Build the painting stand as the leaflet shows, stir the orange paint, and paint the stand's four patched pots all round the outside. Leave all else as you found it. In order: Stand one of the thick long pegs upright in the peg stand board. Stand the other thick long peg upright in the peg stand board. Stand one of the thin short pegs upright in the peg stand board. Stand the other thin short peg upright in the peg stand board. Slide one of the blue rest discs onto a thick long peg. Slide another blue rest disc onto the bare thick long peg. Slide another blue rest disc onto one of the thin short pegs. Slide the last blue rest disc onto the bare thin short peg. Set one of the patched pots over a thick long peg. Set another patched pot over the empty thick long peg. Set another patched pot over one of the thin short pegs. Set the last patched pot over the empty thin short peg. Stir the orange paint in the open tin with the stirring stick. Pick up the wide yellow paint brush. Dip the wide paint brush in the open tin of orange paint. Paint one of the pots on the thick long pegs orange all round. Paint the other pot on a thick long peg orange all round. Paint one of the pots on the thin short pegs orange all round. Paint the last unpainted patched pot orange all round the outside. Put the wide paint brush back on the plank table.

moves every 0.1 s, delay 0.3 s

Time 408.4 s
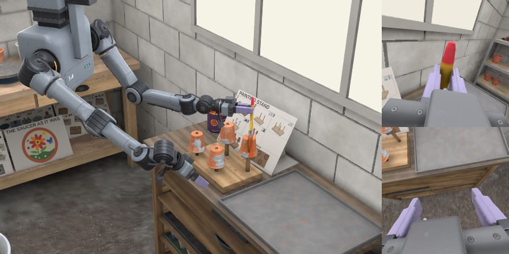C528 R507778666554576535554500416094e414740706 L570761772596498471471499404020e438765831

L489514520
L489495516
L495477508
L498468504
L497469506
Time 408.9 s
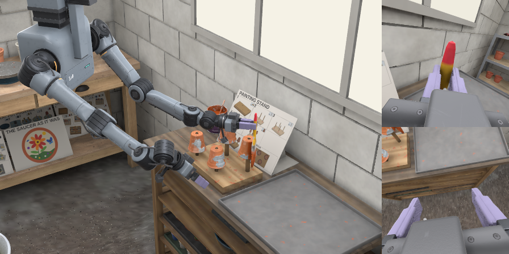C528 R507778666554576535554500416094e414740706 L572778770596498471471499404020e441762827

L497469507
L500473504
L510493496
L519516488
L522528493
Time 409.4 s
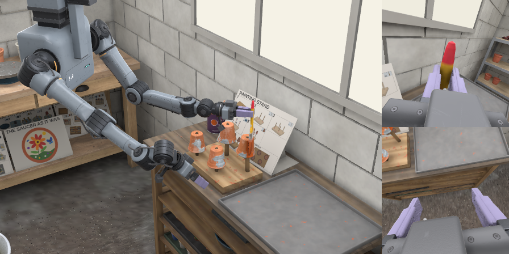C528 R507778666554576535554500416094e414740706 L569763774596497471471498404020e437766832

L521530504
L517529518
L512525524
L506515517
L502505505
